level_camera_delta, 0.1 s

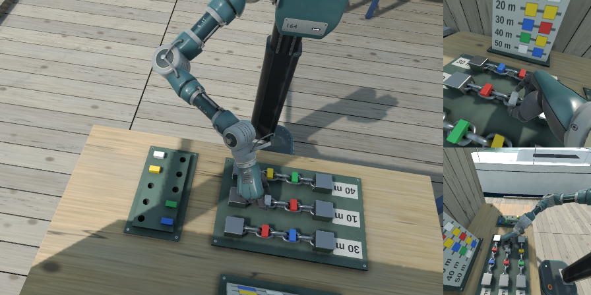R 180 923 386, 50 86 -8, -15 0 -99, 25, tips 15 19 124, 15 73 125, 6 44 65, -10 41 58, -22 41 52. Base. Camera 986, 4 85 52, 100 -5 0

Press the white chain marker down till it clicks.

R503489512500500500503t500498500i500502500m500500506r500500505l501498505 B500500500
